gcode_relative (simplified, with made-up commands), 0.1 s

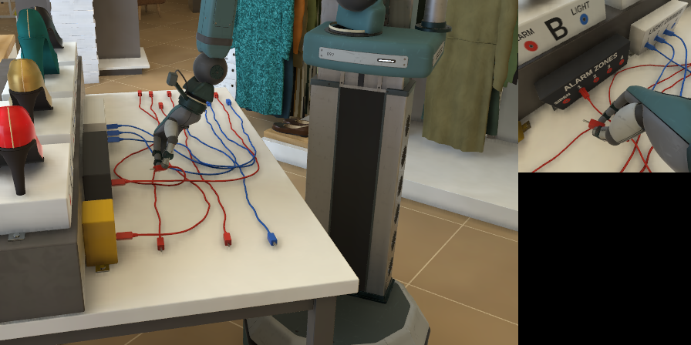R 472 -302 70, 70 19 -68, -29 -80 -53, 2, tips 16 34 124, 16 57 125, 7 45 63. Base. Camera 1583 372 628, -85 -34 -41, -38 93 2

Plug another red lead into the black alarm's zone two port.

G91 G1 X-5.1 Y-7.9 Z0.1 A1.8 B-0.2 C-3.5 S0.0
